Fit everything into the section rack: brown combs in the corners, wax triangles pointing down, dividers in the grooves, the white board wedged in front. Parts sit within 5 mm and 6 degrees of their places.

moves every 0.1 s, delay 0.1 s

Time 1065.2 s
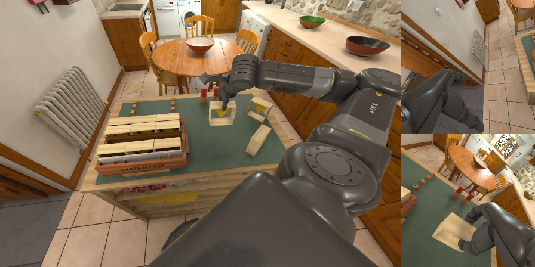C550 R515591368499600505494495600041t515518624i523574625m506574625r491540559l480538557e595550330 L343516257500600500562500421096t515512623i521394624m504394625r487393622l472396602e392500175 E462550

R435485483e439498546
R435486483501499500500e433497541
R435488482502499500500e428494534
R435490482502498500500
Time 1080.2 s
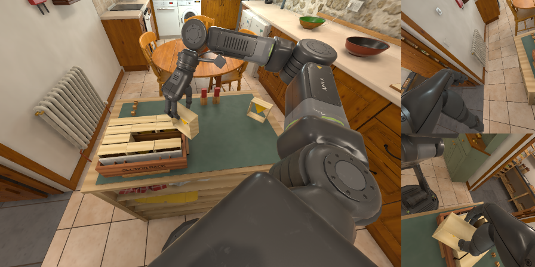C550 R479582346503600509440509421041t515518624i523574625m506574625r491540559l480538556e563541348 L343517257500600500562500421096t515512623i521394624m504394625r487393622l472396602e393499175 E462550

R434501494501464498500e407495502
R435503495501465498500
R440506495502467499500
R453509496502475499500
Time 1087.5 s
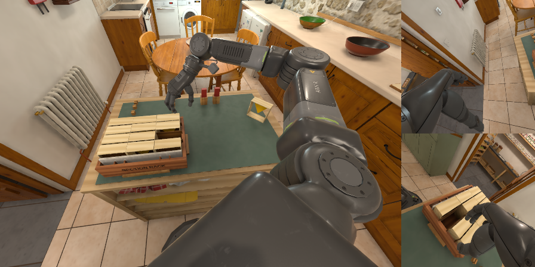C550 R482592365501600498410500456055t515512624i523582625m506582625r490540566l478539559e570546346 L343516257500600500562500421096t515512623i521394624m504394625r487393622l472396602e393499175 E462550

R546497518500536499500
R546497518500536499500
R546498518500535499500
R545499518501535500500
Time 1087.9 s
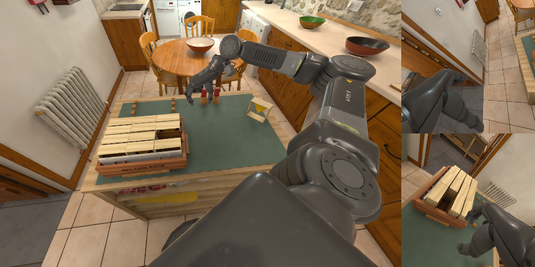C550 R500591373500600498400500504055t515512624i523582625m506582625r490540566l478539559e589547335 L343516257500600500562500421096t515512623i521394624m504394625r487393622l472396602e392499175 E462550

R545500518501536499500
R545500519501536499500
R546501519500536499500
R545502519500536500500
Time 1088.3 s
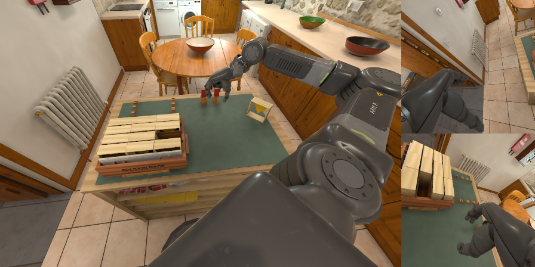C550 R518591380500600499414500551055t515512624i523582625m506582625r490540566l478539559e601549324 L343516257500600500562500421096t515512623i521394624m504394625r487393622l472396602e392499175 E462550

R545503518500536500500
R545504518501536499500e511505483
R545504519501536499500e508506487 Le500502501
R544505519500536499500e504505491
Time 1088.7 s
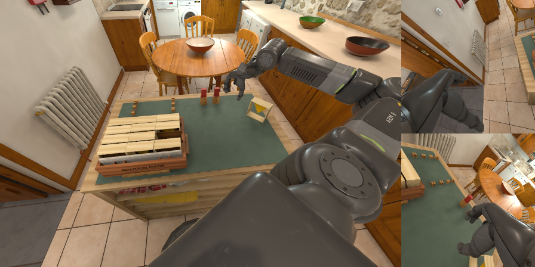C550 R537593388499600499449500586055t515512624i523582625m506582625r490540566l478539559e608550315 L343516257500600500562500421096t515512623i521394624m504394625r487393622l472396602e392499176 E462550

R544506519500536499500
R544509519500535499500
R545510519501536499500
R545512519501536499500
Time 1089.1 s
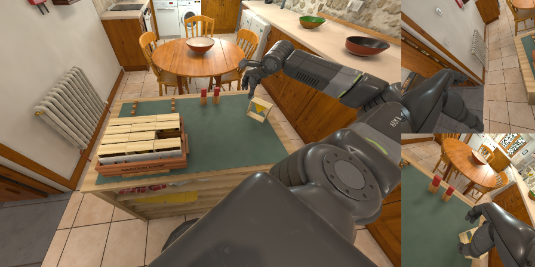C550 R557596397500600500502500600055t515512624i523582625m506582625r490540566l478539559e609551313 L343516257500600500562500421096t515512623i521394624m504394625r487393622l472396602e392499176 E462550

R544514518501536499500
R543519518500534499500
R538523516500531499500
R528527512500523499500
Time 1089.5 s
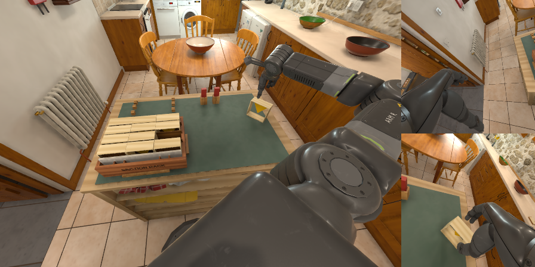C550 R573601403500600501544499590055t515512624i523582625m506582625r490540566l478539559e607551316 L343516257500600500562500421096t515512623i521394624m504394625r487393622l472396602e392499176 E462550

R516525507501514500500
R507516503501506500500
R502505501
hold
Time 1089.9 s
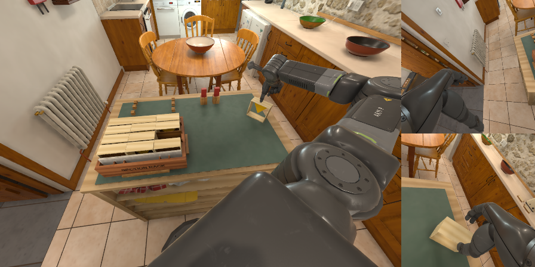C550 R582611407500600501564499577055t515512624i523582625m506582625r490540566l478539559e605551319 L343516257500600500562500421096t515512623i521394624m504394625r487393622l472396602e392499175 E462550

hold
hold
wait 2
R497499500
hold
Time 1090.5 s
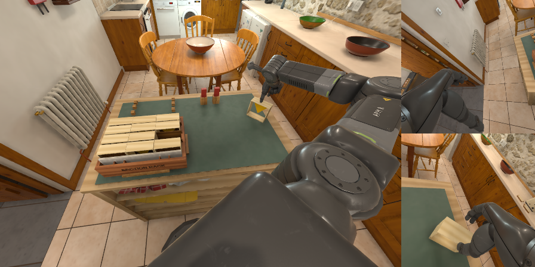C550 R582611407500600501564499577055t515512624i523582625m506582625r490540566l478539559e605551319 L343516257500600500562500421096t515512623i521394624m504394625r487393622l472396602e392499175 E462550

R497500500
hold
hold
hold
R500504500
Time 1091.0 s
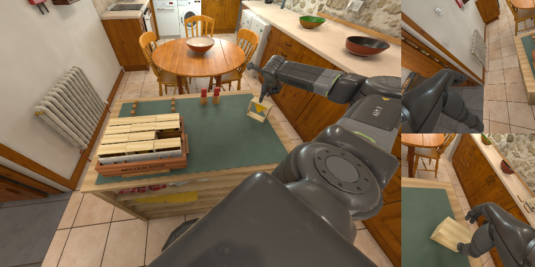C550 R581611407500600501564499577055t515512624i523582625m506582625r490540566l478539559e605551319 L343516257500600500562500421096t515512623i521394624m504394625r487393622l472396602e392499175 E462550

R500510500
R500514500
R499513500
R499511500
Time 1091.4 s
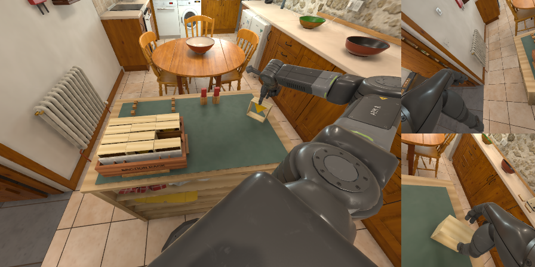C550 R581616407500600501564499577055t515512624i523582625m506582625r490540566l478539559e604551320 L343516257500600500562500421096t515512623i521394624m504394625r487393622l472396602e392499176 E462550

R499508499
hold
hold
hold
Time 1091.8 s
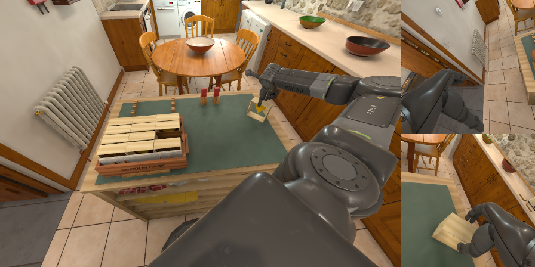C550 R581618407500600501563499577055t515512624i523582625m506582625r490540566l478539559e604551321 L343516257500600500562500421096t515512623i521394624m504394625r487393622l472396602e392499176 E462550

hold
Rt500503500i500497500m500498500
R500499500t500509500i500492500m500492500
Rt500512500i500488500m500488500
Rt500502500i500499500m500499500
R499499500t501507499i500498499m500499499r500500499l501500499
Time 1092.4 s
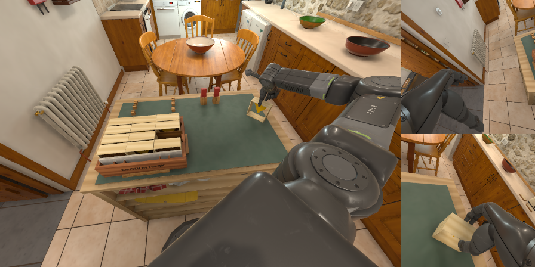C550 R581618407500600501563499577043t515517625i524574626m506575626r490540566l478539559e604551321 L343516257500600500562500421096t515512623i521394624m504394625r487393622l472396602e392499175 E462550

Rt501515497i499496499m500496498r500500497l501500497
Rt501517497i499492499m500493498
Rt501515497r500500497l501501497
Rt501516497i500490498m500491498r500500497
Rl500501498
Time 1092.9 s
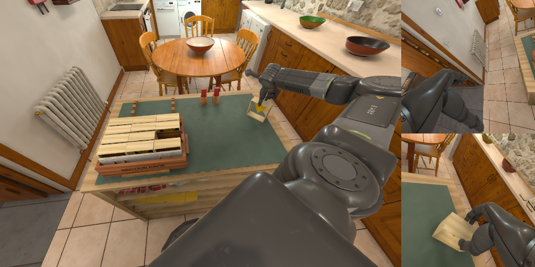C550 R581618407500600501564499577041t515519624i523576625m506576625r490540562l479540555e604551321 L343516257500600500562500421096t515512623i521394624m504394625r487393622l472396602e392499175 E462550

Rr500500497l500500498
hold
Rt501517497l501499502
hold
Rm499492498
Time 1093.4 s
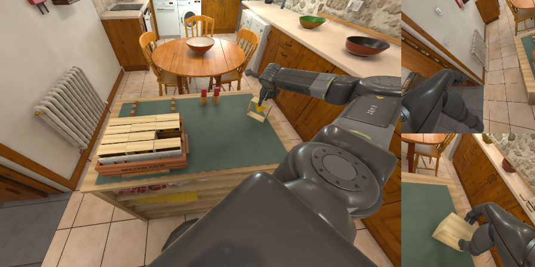C550 R581618407500600501564499577041t515519624i524575625m507575625r490540559l479539555e604551321 L343516257500600500562500421096t515512623i521394624m504394625r487393622l472396602e392499175 E462550

Rl501499501
Rl501499501
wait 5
R499489499
R497477498
R488463494500498500500
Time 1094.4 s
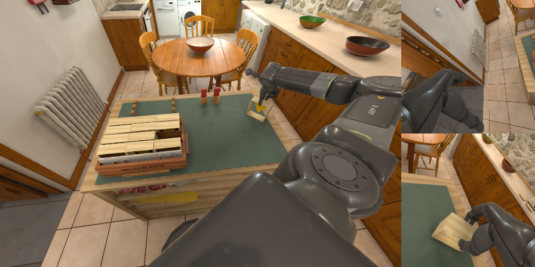C550 R581616407500600501564499577041t515519624i524575625m506575625r490540559l480538556e604551320 L343516257500600500562500421096t515512623i521394624m504394625r487393622l472396602e392499175 E462550

R477455488501496499500
R463454481501493499500
R453459476501491499500
R445465473501489500500
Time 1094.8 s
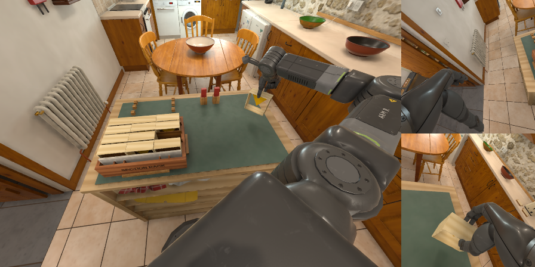C550 R571600402501600503558497581041t515519624i524575625m506575625r490540559l480538556e605550318 L343516257500600500562500421096t515512623i521394624m504394625r487393622l472396602e392499176 E462550

R441471471502488500500
R439478470502488499500
R438481469501488499500
R437484468501487499500
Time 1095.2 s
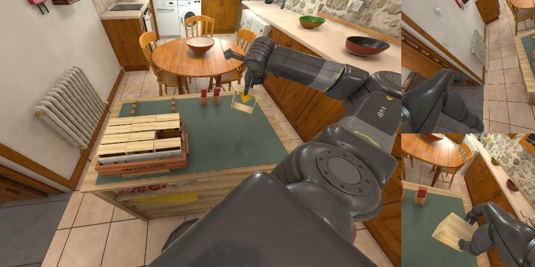C550 R548589390502600506545494589041t515519624i524575625m506575625r490540559l480538556e603549321 L343516257500600500562500421096t515512623i521394624m504394625r487393622l472396602e392499176 E462550

R437487468501487500500e477492524 Le500499500
R437490468502487500500
R438490469502488500500
R437494468501488499500
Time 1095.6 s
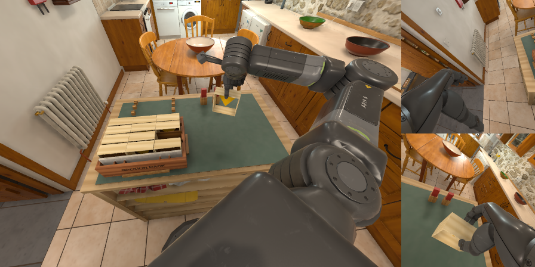C550 R520584376501600509526491596041t515519624i524575625m506575625r490540559l480538556e591546334 L343516257500600500562500421096t515512623i521394624m504394625r487393622l472396602e392499176 E462550

R438494469501488499500e456487530
R438496469501487500500e450485527
R438497468502487500500
R439499468502487500500
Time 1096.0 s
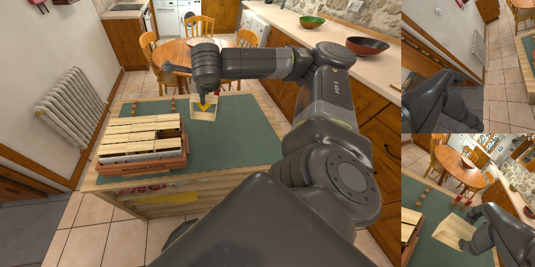C550 R498582365500599511511489599041t515519624i524575625m506575625r490540559l480538556e577542343 L343516257500600500562500421096t515512623i521394624m504394625r487393622l472396602e393499175 E462550

R438501468502487500500
R441504469502488500500e439493513
R445506471501489500500e441485506
R459509478501492500500e456486502
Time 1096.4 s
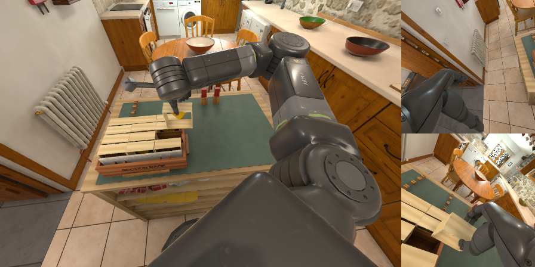C550 R471584350499599514492486599041t515519624i524575625m506575625r490540559l480538556e546537350 L343516257500600500562500421096t515512623i521394624m504394625r487393622l472396602e393499175 E462550

R472510485501494500500
R487508492
hold
hold
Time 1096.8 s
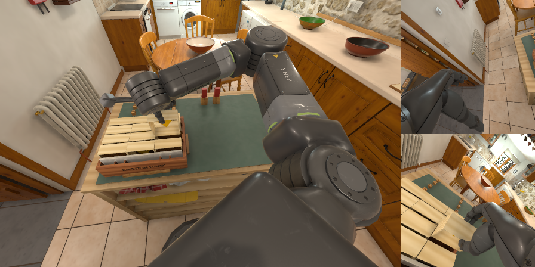C550 R464587346498599515487485598041t515519624i524575625m506575625r490540559l480538556e538536351 L343517257500600500562500421096t515512623i521394624m504394625r487393622l472396602e393499176 E462550

hold
hold
hold
hold
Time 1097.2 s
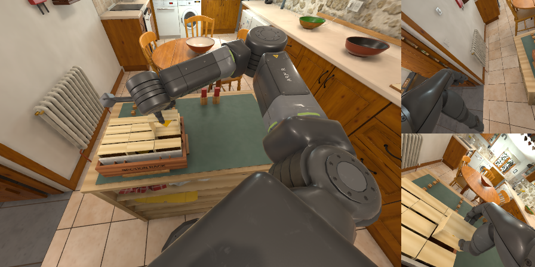C550 R464587346498599515487485598041t515519624i524575625m506575625r490540559l480538556e538536350 L343517257500600500562500421096t515512623i521394624m504394625r487393622l472396602e393499175 E462550

R503499500
hold
hold
hold
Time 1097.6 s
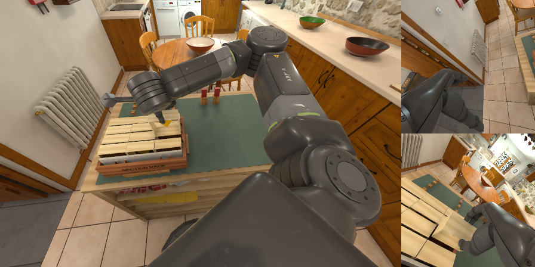C550 R464587346498599515487485598041t515519624i524575625m506575625r490540559l480538556e538536351 L343517257500600500562500421096t515512623i521394624m504394625r487393622l472396602e393499175 E462550

R502499500
hold
R501502500
R501508500
R501513500
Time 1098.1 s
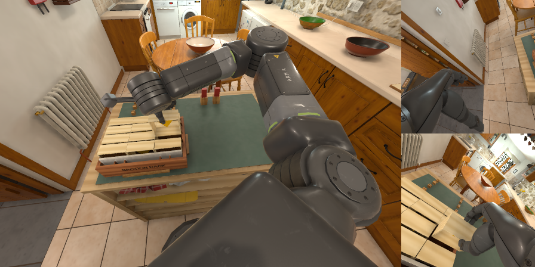C550 R464588347498599515487485598041t515519624i524575625m506575625r490540559l480538556e539536351 L343517257500600500562500421096t515512623i521394624m504394625r487393622l472396602e393499176 E462550

R501513501
R501511501
R501509501
R501507499
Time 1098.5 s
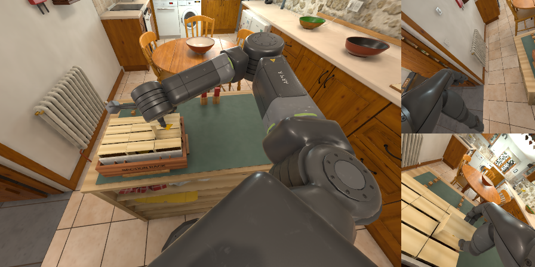C550 R464593347498599515487485598041t515519624i524575625m506575625r490540559l480538556e538539351 L343517257500600500562500421096t515512623i521394624m504394625r487393622l472396602e393499175 E462550

R502505496
R502504495
R502504497
R501504500
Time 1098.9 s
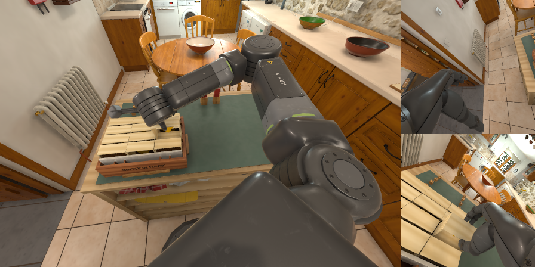C550 R464595346498599515487485598041t515519624i524575625m506575625r490540559l480538556e537541351 L343517257500600500562500421096t515512623i521394624m504394625r487393622l472396602e393499175 E462550

hold
hold
hold
R499503504495501499500
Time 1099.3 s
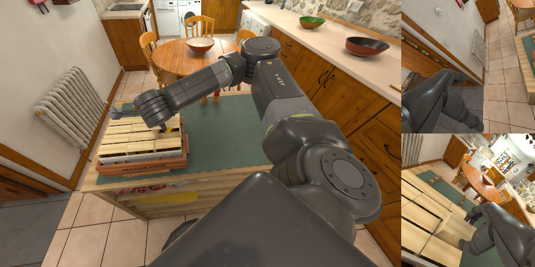C550 R464596346498599515487485598041t515519624i524575625m506575625r490540559l480538556e537542351 L343517257500600500562500421096t515512623i521394624m504394625r487393622l472396602e393499175 E462550

R497507509491502499500
R497509512489502499500
R499508511490501499500
R500505508493500499500
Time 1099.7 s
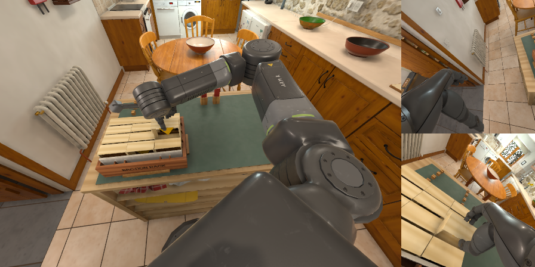C550 R463599349500600504489497599041t515519624i524575625m506575625r490540559l480538556e538543351 L343517257500600500562500421096t515512623i521394624m504394625r487393622l472396602e393499176 E462550

hold
hold
hold
hold
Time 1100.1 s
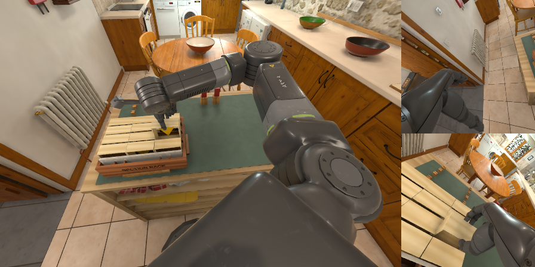C550 R463600350501600499489501599041t515519624i524575625m506575625r490540559l480538556e540544351 L343517257500600500562500421096t515512623i521394624m504394625r487393622l472396602e393499175 E462550

R502508500e499502500
R502518500e498506501
R502522500e497508500
R502521500
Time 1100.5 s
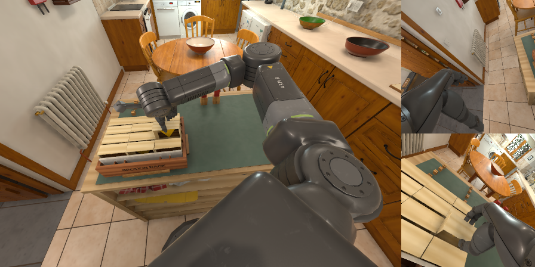C550 R463606350501600499489501599041t515519624i524575625m506575625r490540559l480538556e539546352 L343516257500600500562500421096t515512623i521394624m504394625r487393622l472396602e393499175 E462550

R501518500
R501517500
R501513500
R502510500
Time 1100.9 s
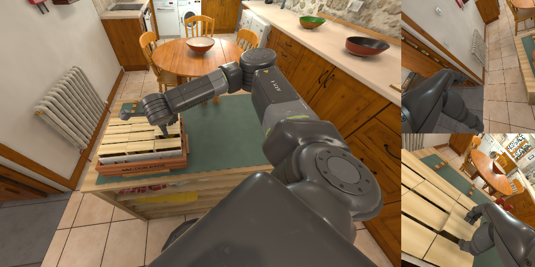C550 R463612350501600499489501599041t515519624i524575625m506575625r490540559l480538556e539548352 L343516257500600500562500421096t515512623i521394624m504394625r487393622l472396602e393499176 E462550

hold
hold
Ri499494499l500499501
hold
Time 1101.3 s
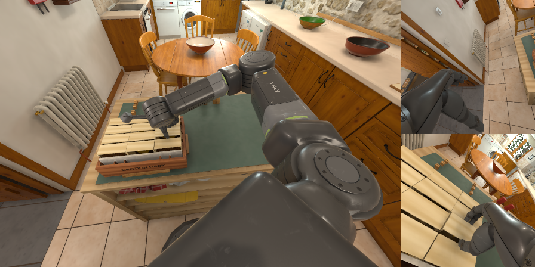C550 R463614350501600500489501599041t515519624i524575625m506575625r490540559l479538556e539550352 L343516257500600500562500421096t515512623i521394624m504394625r487393622l472396602e393499176 E462550

hold
R501501500t501509499i500497500m500496499
Rt500499500i500499500m500499500l500501500
Ri500501500m500501500
R501498500t500499500i500502500m500502500
R502488501t500499500i500503500m500503500
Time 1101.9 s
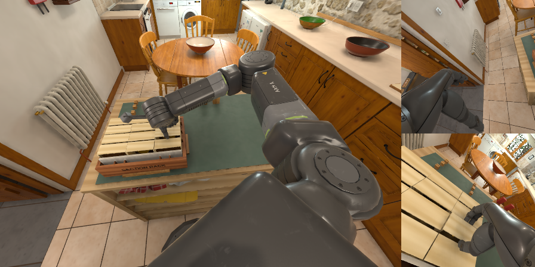C550 R463614350501600500489500599044t515517624i524575625m506576625r490540559l479538557e539550352 L343516257500600500562500421096t515512623i521394624m504394625r487393622l472396602e393499176 E462550

R502477502t500498500i500503500m500503500l501500500
R502480502t500495500i500504500m500504500r500500502l501500501
R502490500i500504500
Rm500502500l500501502
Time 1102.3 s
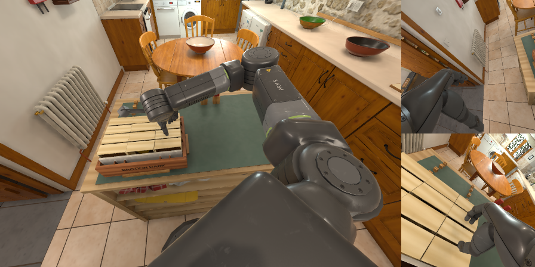C550 R463608351501600499489501599050t515514624i524579625m506580625r490540559l479538557e540547352 L343516257500600500562500421096t515512623i521394624m504394625r487393622l472396602e393499175 E462550

Rr500500502l500501502
hold
R504491508t500507500i500494500m500495500r500500505
R511476521t500512500i500488500m500489500e518486499 Le500499500
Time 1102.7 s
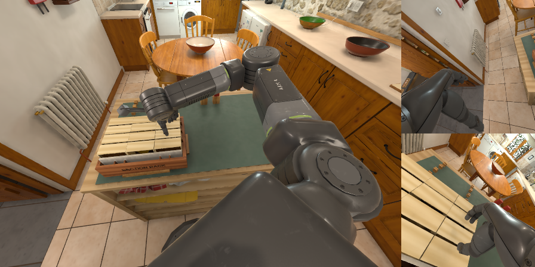C550 R463608351501600499489501599054t515512624i524581625m506581625r490540563l479539559e541547352 L343516257500600500562500421096t515512623i521394624m504394625r487393622l472396602e393499176 E462550

R519466537t500512500i500489500m500489500e530482497
R524468548t501504499i499499500m500498500r499500500e537487496
R527477555t500499500i500499500m500499500e536495495
R528484558t500499500m500499500e532496494
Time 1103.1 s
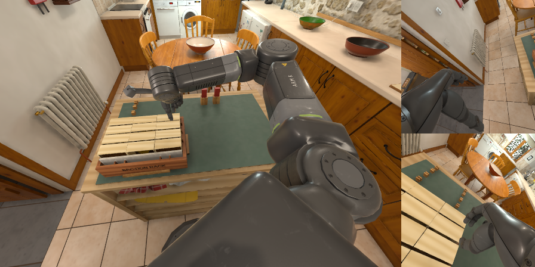C550 R469598363501600499489501599033t515523624i524571625m506571625r490540566l479539559e550543351 L343517257500600500562500421096t515512623i521394624m504394625r487393622l472396602e393499176 E462550

R529489560501499500500t500507499i500495500m500495499r500501499l500500499
R528492558t500502500i500499500m500498500r501500500l500500501
R529494559t500503500i500499500m500499500l500500501
R528499559500500501500t501508498i499496499m500496499r500500498l500501499
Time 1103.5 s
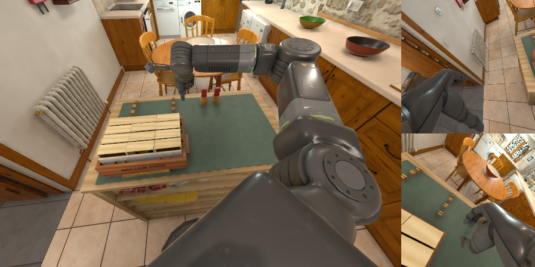C550 R480592387501600499488501599028t515526624i524569625m506569625r490540565l479539559e561542348 L343516257500600500562500421096t515512623i521394624m504394625r487393622l472396602e393499175 E462550

R529503559t500501500i500499500m500499500r499500500l501500500e505504499
R528507559t500497501i500501501m500501501r500500501e500503500
R528511558l500500501e494505502
R527515557501499500500i500501500e488508504
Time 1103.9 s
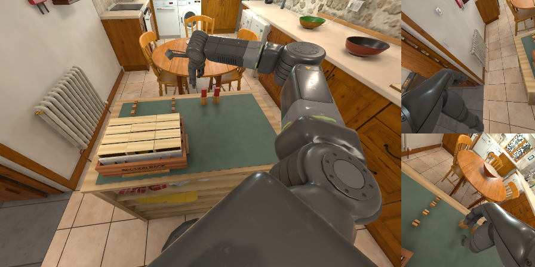C550 R492594414500600499488501599027t515526624i524569626m506568625r490540566l479539560e562544348 L343516257500600500562500421096t515512623i521394624m504394625r487393622l472396602e393499175 E462550

R524521552
R522528546
R516531534
R509530520
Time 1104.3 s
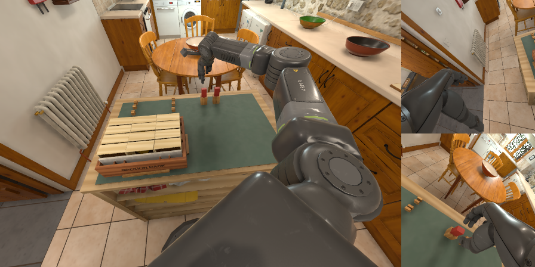C550 R501601432500600499487501599029t515525625i524569625m506569626r490540566l478539560e557548350 L343516257500600500562500421096t515512623i521394624m504394625r487393622l472396602e393499175 E462550

R503522509
R501511502
hold
hold
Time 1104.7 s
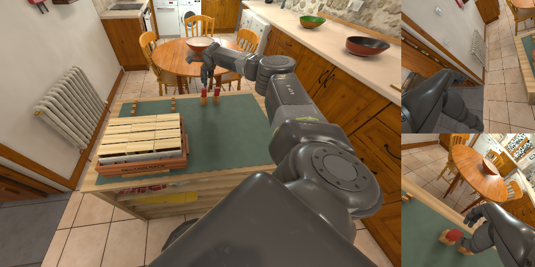C550 R504611438500600499487501599029t515525625i524569625m506569626r490540566l478539560e552552350 L343516257500600500562500421096t515512623i521394624m504394625r487393622l472396602e393499175 E462550

hold
hold
hold
R499499499
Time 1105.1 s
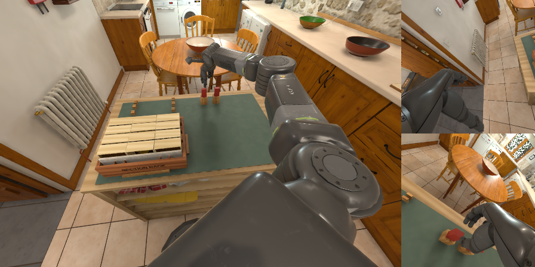C550 R504611438500600500487501599029t515525625i524569625m506569626r490540566l478539560e552552350 L343516257500600500562500421096t515512623i521394624m504394625r487393622l472396602e393499175 E462550

R499498498
hold
hold
hold
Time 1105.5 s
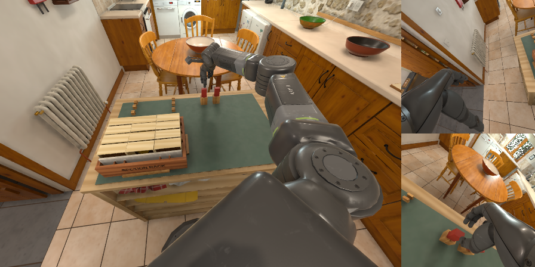C550 R503611438500600500487501599029t515525625i524569625m506569626r490540566l478539560e552552350 L343516257500600500562500421096t515512623i521394624m504394625r487393622l472396602e393499175 E462550

R500507499501499500500
R500515498
R501522498500499500500
R501522499500499501500
R501521499
